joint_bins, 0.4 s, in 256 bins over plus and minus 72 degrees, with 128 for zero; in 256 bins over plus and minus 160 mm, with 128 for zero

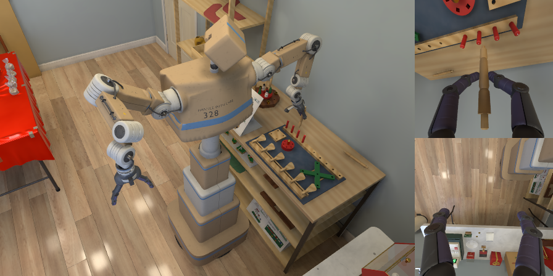R joints -7 132 1 103 -70 39 23, 288 -520 467, 0 0 -100, 0 100 0, 126, tips 0 -74 146, 0 74 147. L joints -1 109 -76 129 -9 -48 85, 93 610 204, 11 47 -88, -98 21 -1, 12, tips 0 15 145, 0 -14 146. Torso joints 688. Base. Camera 959 -619 1417, -59 37 -72, 52 86 2

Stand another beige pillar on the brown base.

128 128 128 128 128 128 128 255 128 128 128 128 128 128 119 124 89 127 179 127 122 0 128 128 128 128 128 128 128 128 128 128
